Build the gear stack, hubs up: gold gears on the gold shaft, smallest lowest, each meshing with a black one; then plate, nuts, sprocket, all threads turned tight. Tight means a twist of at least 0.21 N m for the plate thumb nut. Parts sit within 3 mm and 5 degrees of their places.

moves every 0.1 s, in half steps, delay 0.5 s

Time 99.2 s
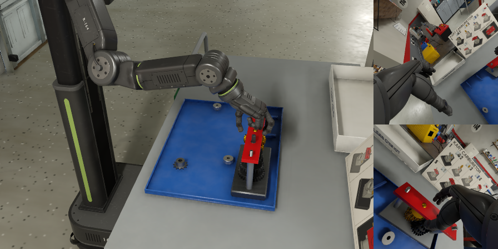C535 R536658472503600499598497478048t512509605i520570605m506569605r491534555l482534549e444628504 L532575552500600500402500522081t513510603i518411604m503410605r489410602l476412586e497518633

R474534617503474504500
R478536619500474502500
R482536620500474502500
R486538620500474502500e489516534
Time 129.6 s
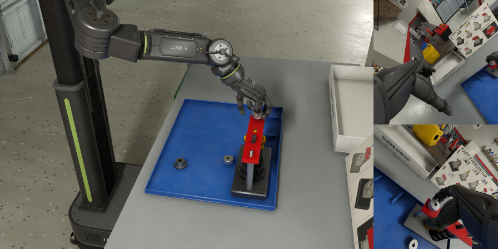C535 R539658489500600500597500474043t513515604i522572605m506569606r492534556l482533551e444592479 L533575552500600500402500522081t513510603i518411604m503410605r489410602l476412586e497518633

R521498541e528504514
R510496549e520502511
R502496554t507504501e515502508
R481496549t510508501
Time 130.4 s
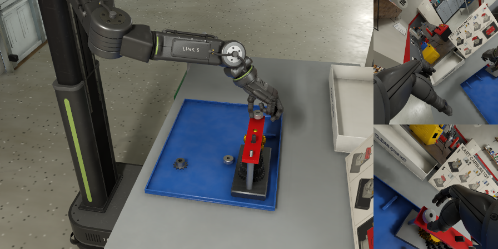C535 R547658489500600500596500474044t505508604i520564605m505565605r492534556l482533551e452594483 L532575552500600500403500522081t513510603i518411604m503410605r489410602l476412586e497518633

R477500455
R482500452m499490499
R487500455m499488498
R507500465i498491500
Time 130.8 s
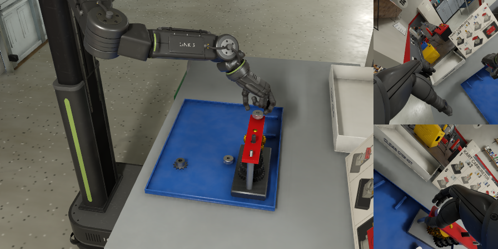C535 R542658495500600500597500474037t515515605i520564605m505565605r492534556l482533551e449593481 L533575553500600500402500522081t513510603i518411604m503410605r489410602l476412586e497518633

R531498479i498490500m500499500
R546496499i500497500m500502501
R545498515i500501500
R533498531m500502500
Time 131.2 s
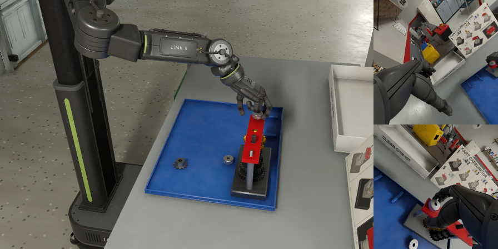C535 R539658489500600500597500474044t513514605i522572605m505569606r492534556l482533551e444592479 L533575552500600500402500522081t513510603i518411604m503410605r489410602l476412586e497518633

R519498542
R510496549
R502496554t507504500
R481496547t510508500e495498497
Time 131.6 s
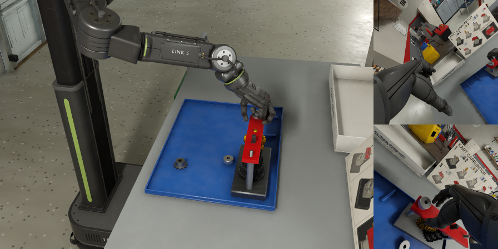C535 R542658483500600501597500474036t512514605i519563605m505563605r492534556l482533551e448593481 L531575552500600500403500522081t513510603i518411604m503410605r489410602l476412586e497518633

R457498533
R450500506t501502500
R457500482t498499500
R468500464t498499500
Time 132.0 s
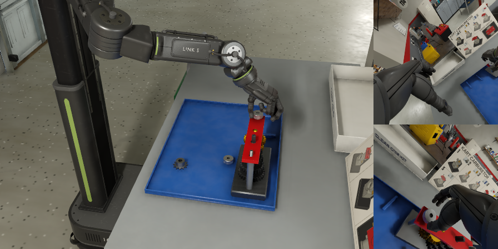C535 R547659489500600500596500474044t505508604i520565605m505565605r492534556l482533551e452594483 L532575552500600500403500522081t513510603i518411604m503410605r489410602l476412586e497518633

R477500457
R481500454m498491499
R487500455m499489498
R507500465i498491499
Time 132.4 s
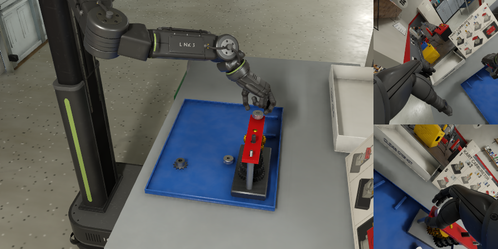C535 R542658495500600500596500474037t515515604i520565605m505565605r492534556l482533551e449593481 L533575553500600500402500522081t513510603i518411604m503410605r489410602l476412586e497518633

R529498477i498490499m500499500
R531496491i500497500m500502501
Ri500501500
hold
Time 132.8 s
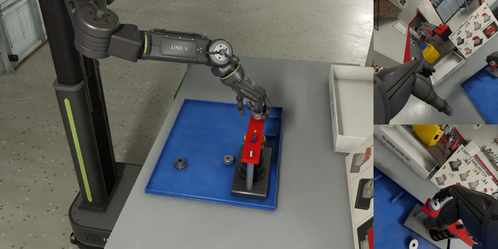C535 R539658489500600500597500474044t513514604i522572606m505569606r492534556l482533551e445592479 L533575552500600500402500522081t513510603i518411604m503410605r489410602l476412586e497518633

hold
hold
hold
hold
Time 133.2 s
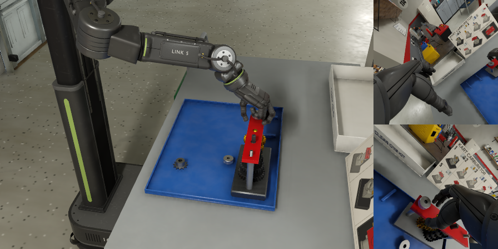C535 R541659483500600501597500474036t513514604i519563605m505563605r492534556l482533551e447592480 L531575552500600500403500522081t513510603i518411604m503410605r489410602l476412586e497518633

R514498510
R527498520498500500500
R530498534
R519498544
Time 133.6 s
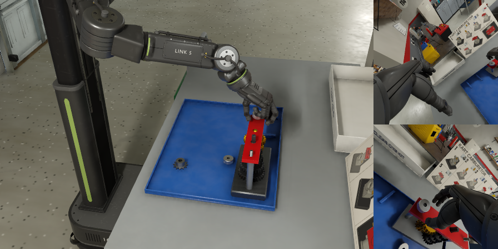C535 R542658483500600500596500474038t513514604i520565605m505564605r492534556l482533551e448592481 L532575552500600500402500522081t513510603i518411604m503410605r489410602l476412586e497518633

R510498551
R502498554t507504501
R481498547t510508501e495498497
R457498533t506507500
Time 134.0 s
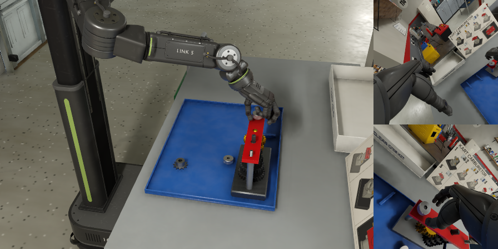C535 R545658484500600500597500474038t513514604i520565605m505564605r492534556l482533551e450593482 L532575552500600500402500522081t513510603i518411604m503410605r489410602l476412586e497518633

R450498506t501502500
R456500480t498499500
R470498464
R477500457
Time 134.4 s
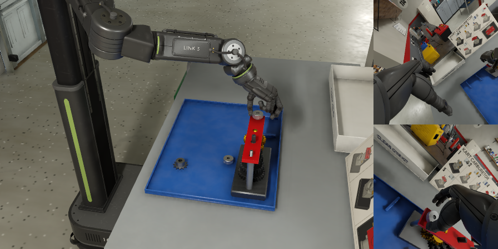C535 R547658491500600500597500474043t510509604i520565605m505564605r492534556l482533551e453594484 L532575552500600500403500522081t513510603i518411604m503410605r489410602l476412586e497518633

R481502454500502502500m498491499
R487502455m499490498
R507500465i498491500m500494498
R531498479i499491500m500499500
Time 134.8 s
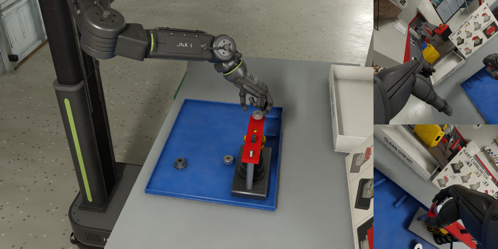C535 R541658494500600499597499474039t514515605i520565605m506568606r492534556l482533551e448593481 L532575552500600500402500522081t513510603i518411604m503410605r489410602l476412586e497518633

R544498499i500497501m500502501
R545498515i500501500
R533498531
R519498544
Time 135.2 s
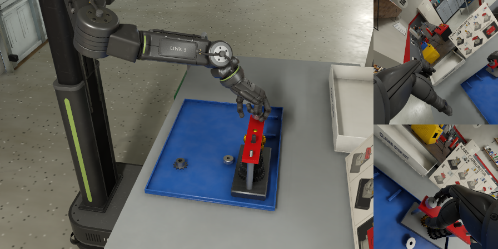C535 R538659486500600500596500474041t513514605i521571605m505564605r492534556l482533551e444591479 L532575552500600500402500522081t513510603i518411604m503410605r489410602l476412586e497518632

R510496549
R502496554t508505500
R481496547t510508500e493498497
R457500533t506508499e471492484
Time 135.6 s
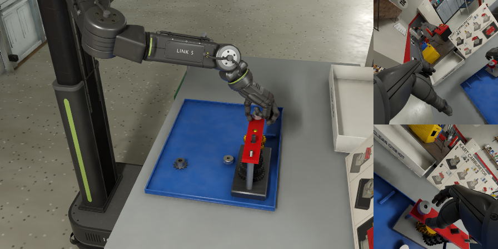C535 R544659484499600500596501473037t513514605i520563606m505564605r492534556l482533551e450593482 L532575552500600500403500522081t513510603i518411604m503410605r489410602l476412586e497518633

R450500506t500501500
R457500482
R470496464
R477498455t499499500
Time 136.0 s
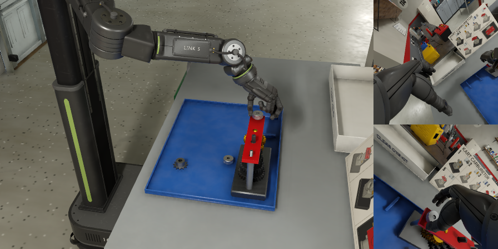C535 R547659491500600500596500473043t510509605i520564605m505564605r492534556l482533551e453594484 L531575552500600500403500522081t513510603i518411604m503410605r489410602l476412586e497518633

R483500454m499491498
R487500455m499490498
R507500465i498491500
R531498479i499491500m500499500
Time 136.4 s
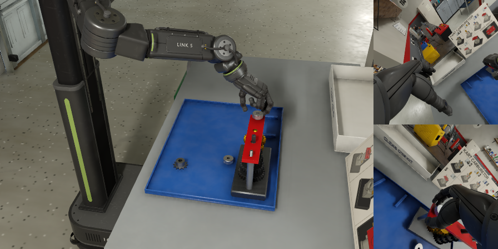C535 R541659494500600500596500474039t514515604i520564605m506568606r492534556l482533551e448593481 L532575552500600500402500522081t513510603i518411604m503410605r489410602l476412586e497518633

R544498499i500498500m500502501
R545498515i500501500
R534498533
R519498544
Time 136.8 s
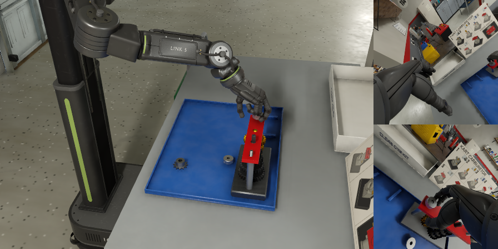C535 R538659486500600500596500474041t513514604i521570605m505564605r492534556l482533551e444591479 L532575552500600500402500522081t513510603i518411604m503410605r489410602l476412586e497518632

R510496549
R502496554t507505501
R481498547t509508501
R457500533t506508500e471492484
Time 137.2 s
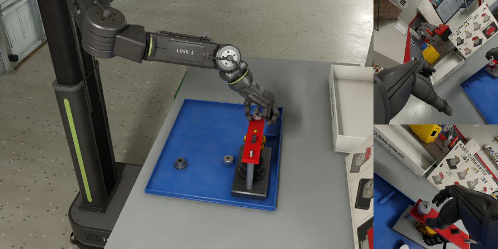C535 R544659484499600500596501473037t513514604i520563605m505564605r492534556l482533551e450593482 L532575552500600500403500522081t513510603i518411604m503410605r489410602l476412586e497518633

R450498506t501502500
R457498482t499499500
R468498464
R477500455
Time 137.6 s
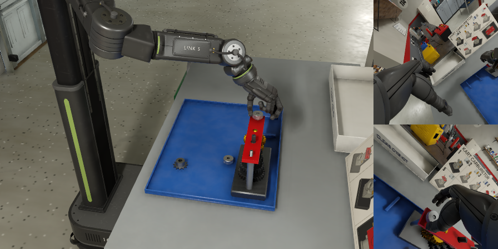C535 R547659491500600500596500473043t510509604i520564605m505565606r492534556l482533551e453594484 L531575552500600500403500522081t513510603i518411604m503410605r489410602l476412586e497518633

R483500454m499491498
R487500455t499500500m499489498
R507498465i498491500
R529496477i499491499m500499500
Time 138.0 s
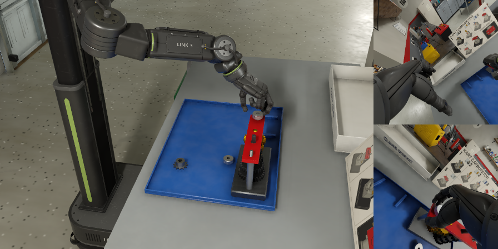C535 R541659494500600500596500474038t514515605i520564605m506568606r492534556l482533551e448592481 L532575552500600500402500522081t513510603i518411604m503410605r489410602l476412586e497518633

R531496493i500497500m500502501
Ri500501500
hold
R498498502
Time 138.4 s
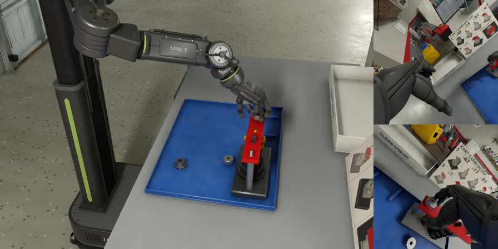C535 R538659486500600500596500474041t513514605i521571606m505564605r492534556l482533551e444591479 L532575552500600500402500522081t513510603i518411604m503410605r489410602l476412586e497518632

hold
R498498502
R511498508
R525498518500500498500
